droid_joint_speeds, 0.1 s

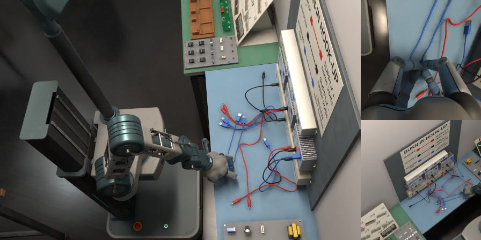R joints 94 -108 18 137 1 -3 48, 429 -80 21, 46 9 -88, 75 -58 33, 13, tips 0 -16 156, 17 0 158, 0 16 157, -15 0 156. Torso joints 528. Base. Camera 469 -579 1377, -15 48 -87, 99 3 -16

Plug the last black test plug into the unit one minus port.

[0.00, 0.00, 0.00, 0.00, 0.00, 0.00, 0.00, 0.80, 0.000, -0.024, 0.003, 0.000, 0.000, 0.000, 0.000, 0.000, 0.000, -0.015, 0.000, -0.002, 0.000, 0.000, 0.000, 0.00]
